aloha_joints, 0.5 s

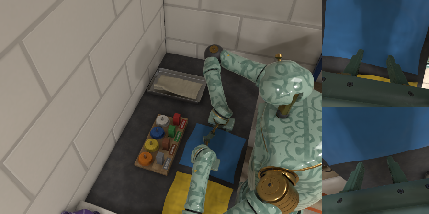R joints 108 27 -109 138 128 -113 67, 304 -159 845, -6 -34 -94, 99 -14 -1, 49. L joints 65 36 -66 136 105 -107 26, 338 51 845, -6 -38 -92, -99 14 0, 50. Torso joints 225. Base. Camera 308 688 1987, 21 -61 -77, -96 -27 -5
[1.143, 0.630, -1.157, 2.377, 1.835, -1.861, 0.459, 0.46, 1.887, 0.465, -1.905, 2.410, 2.231, -1.981, 1.161, 0.45, 0.225, 0.000, 0.000, 0.000]

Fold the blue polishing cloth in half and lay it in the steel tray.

[1.029, 0.632, -1.155, 2.349, 1.717, -1.845, 0.379, 0.46, 1.789, 0.459, -1.934, 2.380, 2.127, -1.992, 1.171, 0.45, 0.225, 0.000, 0.000, 0.000]
